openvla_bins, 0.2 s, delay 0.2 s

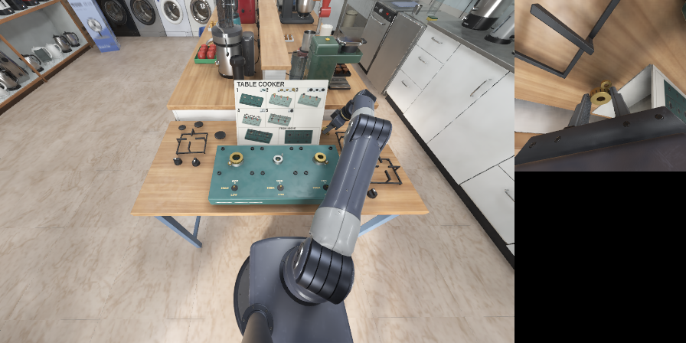R 370 -224 911, -32 31 89, -61 65 -45, 37. Base. Head 0 55. Camera 656, 0 -57 -82

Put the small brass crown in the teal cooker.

135 140 94 128 114 108 2 128 128 128 128 128
